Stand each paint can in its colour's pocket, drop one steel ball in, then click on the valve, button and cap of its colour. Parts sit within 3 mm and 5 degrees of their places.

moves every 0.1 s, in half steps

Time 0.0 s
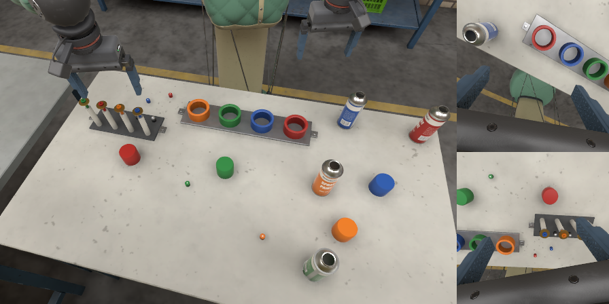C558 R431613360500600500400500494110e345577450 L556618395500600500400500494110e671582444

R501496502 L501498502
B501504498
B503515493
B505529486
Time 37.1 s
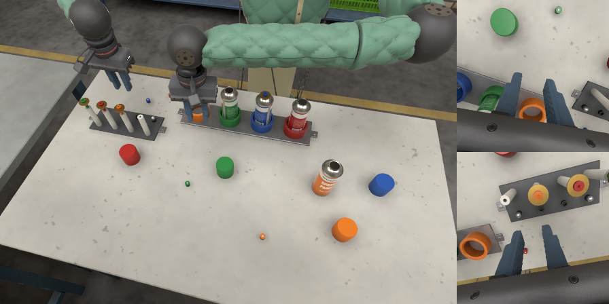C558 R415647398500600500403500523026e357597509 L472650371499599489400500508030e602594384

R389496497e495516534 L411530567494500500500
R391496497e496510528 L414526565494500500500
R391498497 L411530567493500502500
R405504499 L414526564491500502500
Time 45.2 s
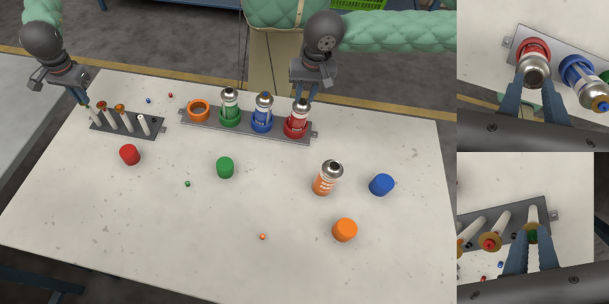C558 R383659397500600500403500522014e356602521 L549652388500600500400500508025e675599399

hold
R501486502 L502492501
R501470502 L502480499
R503442503 L507472483500500500540
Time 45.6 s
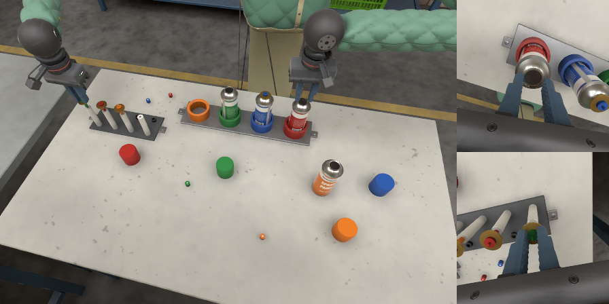C558 R383657397500600500403500522013e356602521 L549650388500600500400500508025e675598399

R504410501 L514472456500500500540
R504390501 L521482429500500500540
R506382502 L527492408500500500540e502500501
R516390502e504476470 L530502398500500500525
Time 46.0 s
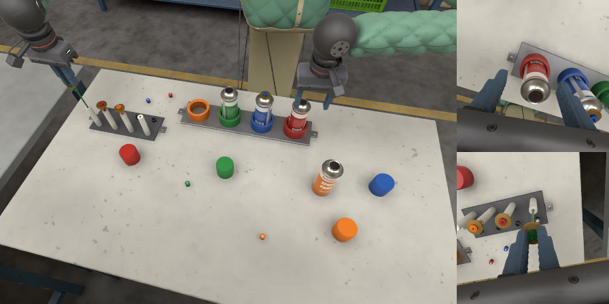C558 R383637397500600500403500522013e356600520 L553647375500600500400500508074e677597400

R536400504e505470468 L532502393
R565420505 L530502396
R592438506 L531502394
R606460506 L526500404
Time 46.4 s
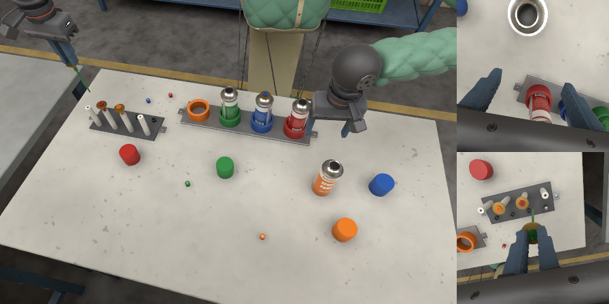C558 R395621398500600500403500523013e357595515 L559648353500600501400500508080e676598400

R613474504 L524502411
R614488506e510474447 L519500432
R618494508 L512500456
R618498508 L508498477
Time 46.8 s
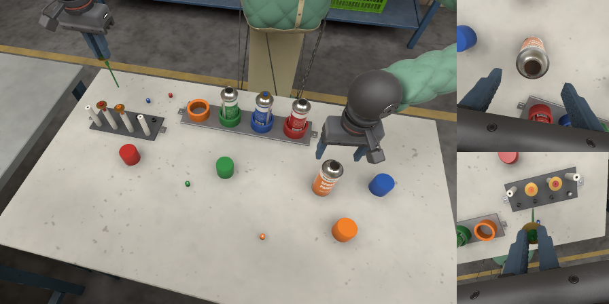C558 R418617398499600500403499522013e358590506 L562648337500600501400500508080e674599398

R616502507
R618502508e519472431
R616502507e521470429
R616504507e527468423
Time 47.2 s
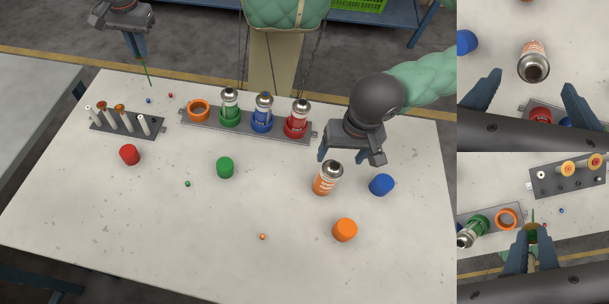C558 R442619399499600500403499522013e362585494 L563648336500600500400500508080e674599398

R619504506
R619502506
R619504506 L501496502
R616504507e546470409
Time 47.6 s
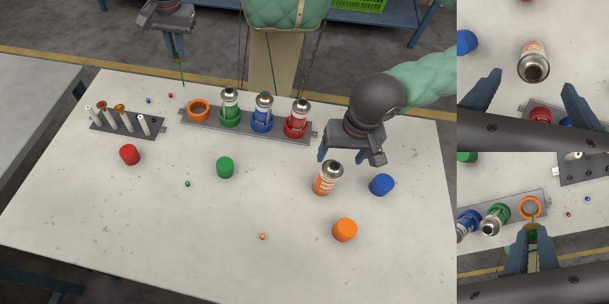C558 R466620400499600500403499522013e368579478 L563649336500600500400500508080e674599398

R616504507e550466410
R610502507e553468413
R600502507
R581500506
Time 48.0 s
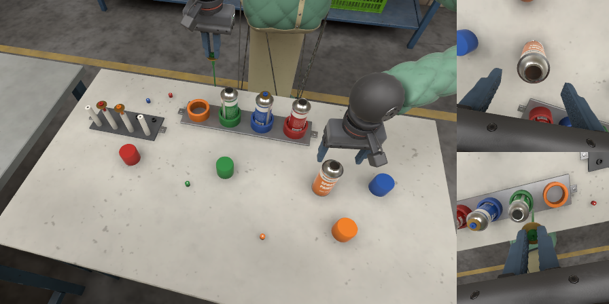C558 R488621401499600500403499523013e378572461 L563649336500600500400500508080e673599398

R555500505
R530500504
hold
hold
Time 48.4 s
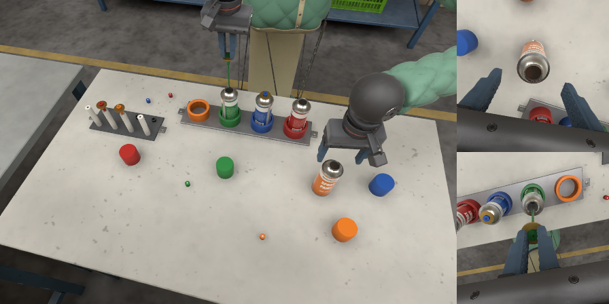C558 R496622401500600500403500523013e382571456 L563649336500600500400500508080e673599398

hold
R501496502
R501506502 L502504501
R503524503 L502516501
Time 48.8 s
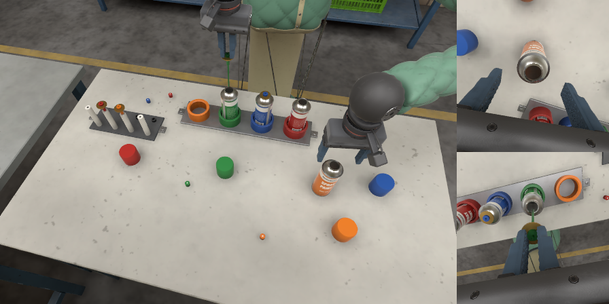C558 R496622401500600500403500522013e382571456 L563649336500600500400500508080e673599398

R504550501500502500500e502524486 L502534501
R502574501e500534485 L501552502
R502586501e500540484 L501562502
R501588502e500542484 L501560502
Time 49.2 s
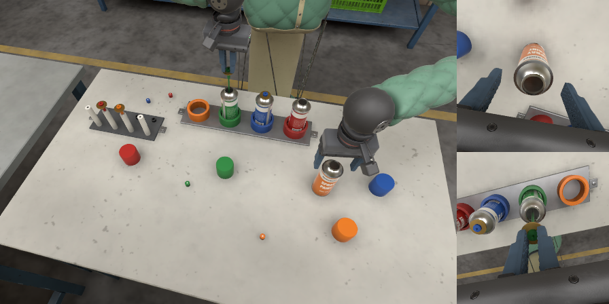C558 R496637401500600500403500523013e382577454 L563659336500600500400500508080e673604398

R501576502e502536484 L501548502
R503560505 L503534503
R503540503 L501516502499500502460
R503534503
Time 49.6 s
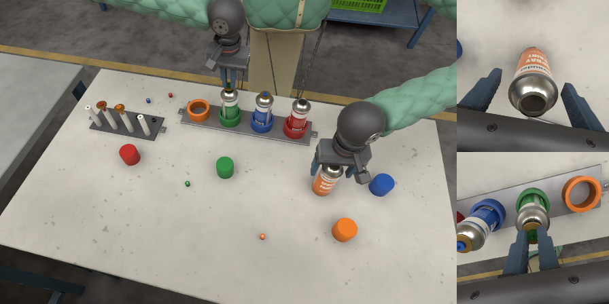C558 R496650401500600500403500523013e381583453 L563667336500600500400500508080e674607398

R501530502 L501500502
R502524501
R501528502
hold
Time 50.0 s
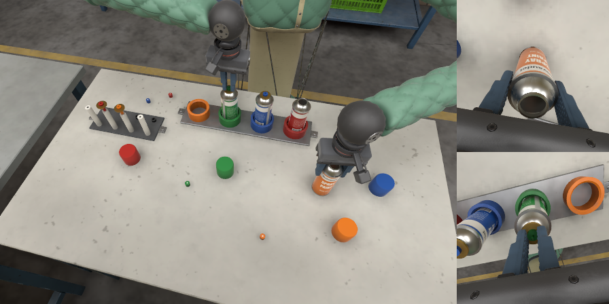C558 R496652401500600499403500523013e381584452 L563667337499600500400499508053e673608398

hold
hold
hold
R501512502 L502480501
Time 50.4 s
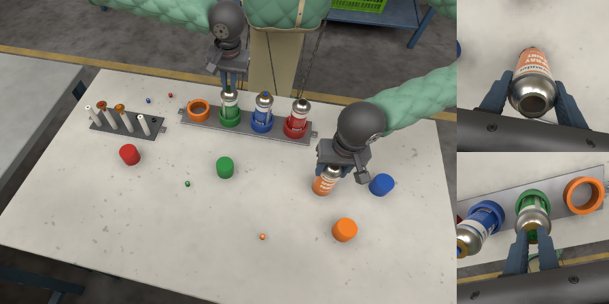C558 R496652401500600500403500523013e381584452 L563667336500600500400500508053e673608398

R501500502500500500517 L499460502
R501496502 L492436508
L478424521e480464490
L456420540
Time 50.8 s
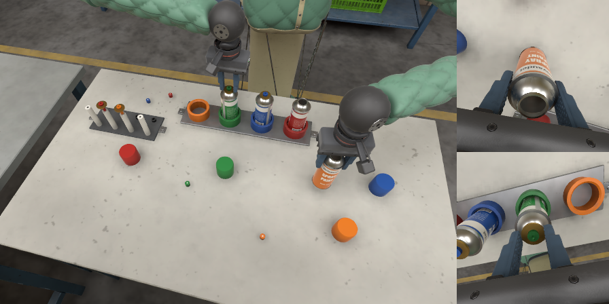C558 R496652401500600500403500523030e381584452 L559655338500600500400500508053e673603398

R503494505 L435428557
R501478502e505488495 L422442564
R499462502 L418450565
R485454502 L420454563500500500500
